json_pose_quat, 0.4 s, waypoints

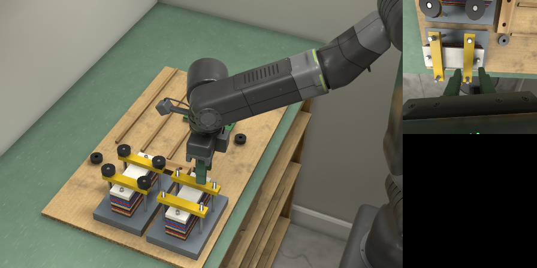R 478 116 141, 0 0 -100, 15 -99 0, 32. Base. Camera 153 911 1008, 29 -69 -66, -91 -41 3
{"arm": {"position": [0.478, 0.116, 0.141], "rotation": [0.000, -0.997, -0.074, -0.001], "gripper": 0.032}, "base": [0.000, 0.000, 0.000]}

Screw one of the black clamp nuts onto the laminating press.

{"arm": {"position": [0.492, 0.084, 0.151], "rotation": [0.001, -0.876, -0.482, 0.000], "gripper": 0.043}, "base": [0.000, 0.000, 0.001]}
